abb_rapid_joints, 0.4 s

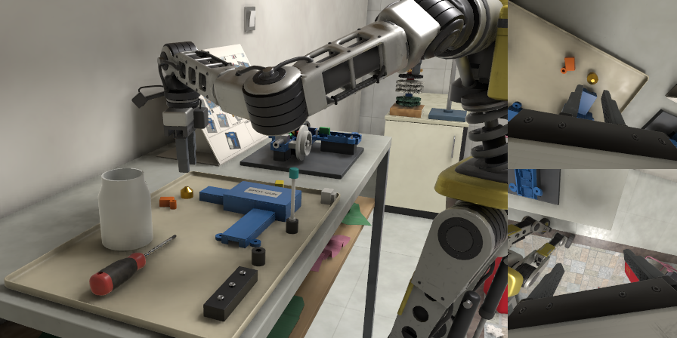R joints 108 78 -94 126 101 -99 4, 330 -309 221, 0 0 -100, 71 -71 0, 110. L joints 37 63 -31 91 71 -96 47, 437 415 80, 2 -6 -100, 53 -84 6, 35. Torso joints 467. Base. Camera -328 1050 391, 64 -70 -31, -74 -68 1
T_ROB_R: MoveAbsJ [107.6,78.2,-94.1,126.1,100.7,-98.5,3.7], vmax, fine, tool0;
T_ROB_R: g_MoveTo 110.0;
T_ROB_L: MoveAbsJ [36.6,62.7,-31.2,90.8,71.4,-96.2,47.3], vmax, fine, tool0;
T_ROB_L: g_MoveTo 35.2;
Set_torso [466.6];
Set_base [0.0,0.0,0.0];

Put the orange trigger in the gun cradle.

T_ROB_L: MoveAbsJ [34.9,62.5,-31.5,80.4,67.2,-92.2,49.8], vmax, fine, tool0;
